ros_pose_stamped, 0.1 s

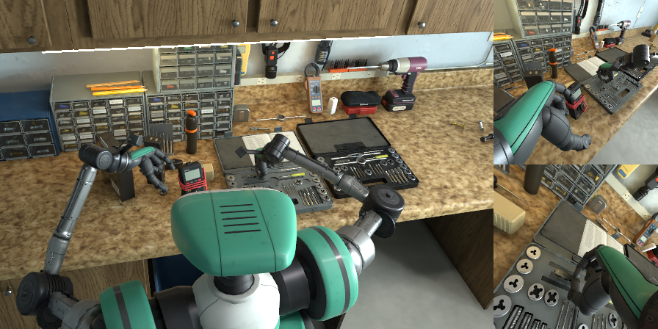R 565 -322 35, -3 2 -100, 96 -26 -3, 0, tips 18 36 106, 19 54 108, 6 45 64, -10 42 57, -22 41 52. L 482 5 201, -34 -58 -74, -87 49 1, 47, tips 15 -4 123, 15 -90 124, 6 -44 74, -10 -40 66, -22 -39 60. Base. Camera -417 242 1070, 67 -35 -66, -40 -91 8
right_pose: {position: {x: 0.5649, y: -0.3217, z: 0.0350}, orientation: {x: -0.794, y: -0.607, z: 0.007, w: 0.015}}
right_gripper: {position: 0.0000}
right_thumb: {thumb_x: 0.0177, thumb_y: 0.0359, thumb_z: 0.1056}
right_index: {index_x: 0.0191, index_y: 0.0545, index_z: 0.1079}
right_middle: {middle_x: 0.0063, middle_y: 0.0449, middle_z: 0.0644}
right_ring: {ring_x: -0.0105, ring_y: 0.0423, ring_z: 0.0572}
right_little: {little_x: -0.0218, little_y: 0.0413, little_z: 0.0519}
left_pose: {position: {x: 0.4824, y: 0.0046, z: 0.2013}, orientation: {x: 0.471, y: -0.807, z: 0.176, w: 0.311}}
left_gripper: {position: 0.0473}
left_thumb: {thumb_x: 0.0153, thumb_y: -0.0043, thumb_z: 0.1233}
left_index: {index_x: 0.0150, index_y: -0.0895, index_z: 0.1241}
left_middle: {middle_x: 0.0062, middle_y: -0.0437, middle_z: 0.0741}
left_ring: {ring_x: -0.0100, ring_y: -0.0401, ring_z: 0.0659}
left_little: {little_x: -0.0217, little_y: -0.0389, little_z: 0.0596}
base: {forward: 0.0000, left: 0.0000, turn_left: 0.000}

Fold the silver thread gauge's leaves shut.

right_pose: {position: {x: 0.5652, y: -0.3219, z: 0.0286}, orientation: {x: -0.797, y: -0.604, z: 0.008, w: 0.011}}
right_thumb: {thumb_x: 0.0184, thumb_y: 0.0396, thumb_z: 0.1040}
right_index: {index_x: 0.0194, index_y: 0.0512, index_z: 0.1061}
right_middle: {middle_x: 0.0063, middle_y: 0.0450, middle_z: 0.0645}
right_ring: {ring_x: -0.0106, ring_y: 0.0426, ring_z: 0.0569}
right_little: {little_x: -0.0212, little_y: 0.0405, little_z: 0.0525}
left_pose: {position: {x: 0.4827, y: 0.0044, z: 0.2014}, orientation: {x: 0.471, y: -0.806, z: 0.177, w: 0.311}}
left_gripper: {position: 0.0470}
left_index: {index_x: 0.0150, index_y: -0.0889, index_z: 0.1236}
left_middle: {middle_x: 0.0062, middle_y: -0.0436, middle_z: 0.0746}
left_ring: {ring_x: -0.0100, ring_y: -0.0401, ring_z: 0.0654}
left_little: {little_x: -0.0215, little_y: -0.0389, little_z: 0.0597}
